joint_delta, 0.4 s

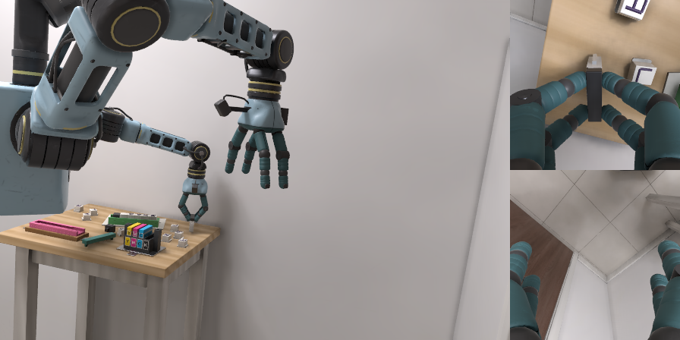R joints -4 135 17 109 -45 84 115, 399 -315 1134, 0 0 -100, 0 100 0, 112, tips 19 -66 131, 19 66 131, -19 66 131, -19 -66 131. L joints 84 41 -100 51 -85 77 165, 593 367 854, 0 0 -100, -90 43 0, 9, tips 18 12 130, 19 -13 130, -19 -12 130, -19 12 130. Torso joints 683. Base. Camera -35 -1015 1269, 52 84 -15, 85 -51 11

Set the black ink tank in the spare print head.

L565558511621490562380491t500490495i500517492m500517492r500483492 B500500500
